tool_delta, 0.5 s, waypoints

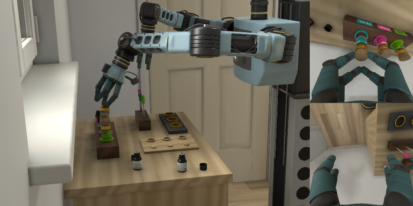R -59 320 1818, -17 99 -1, 7 0 -100, 112, tips 19 -66 131, 19 66 131, -19 66 131, -19 -66 131. L -196 384 1458, -48 85 -21, 40 0 -92, 22, tips 19 19 130, 19 -19 131, -19 -5 126, -19 5 126. Base. Camera 522, -1 26 96, 100 3 0

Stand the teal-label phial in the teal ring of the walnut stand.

R500499500500500500500 L501499504500499500485t500478491i500533483m500517489r500482489 B500500500
